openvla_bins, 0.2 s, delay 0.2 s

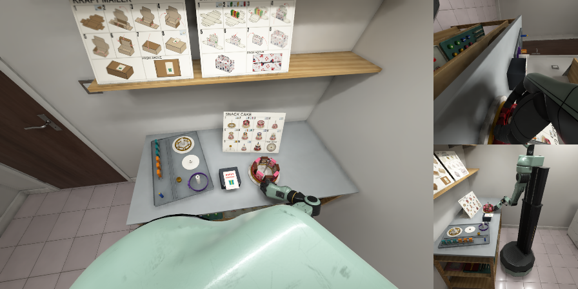R 317 248 900, 0 -21 98, -100 -5 -1, 24, tips 20 27 149, 20 87 150, 8 54 76, -14 52 68. Base. Head -43 52. Camera 1702, 0 -62 -79

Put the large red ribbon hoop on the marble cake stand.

128 128 128 128 128 128 51 127 116 130 127 140 130 128 128 128 128 128 128 128 128 128 128 128
